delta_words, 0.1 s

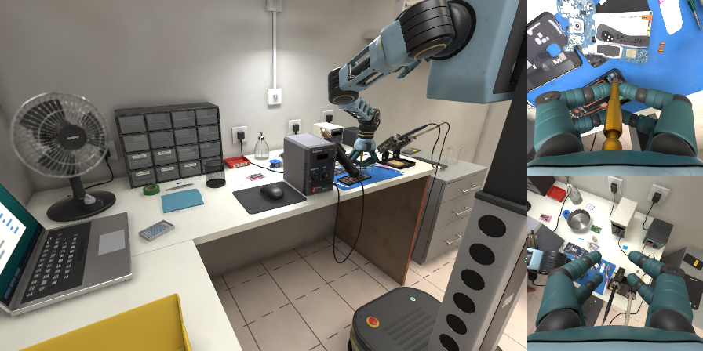R 574 46 1217, -51 77 39, 62 0 79, 35, tips 19 -26 131, 19 26 131, -19 26 131, -19 -26 131. L 419 426 1086, 0 100 0, 100 0 0, 5, tips 19 10 109, 19 -11 109, -19 -6 107, -19 6 107. Base. Camera 1214, -1 39 92, 100 2 0

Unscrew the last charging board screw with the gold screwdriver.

R right 0 tipaway 0 close 1t500500500i500500500m500500500r500499500 L right 11 down 2 away 4 ccw 38 close 5t500495497i500508495m500505496r500496497 B500500500
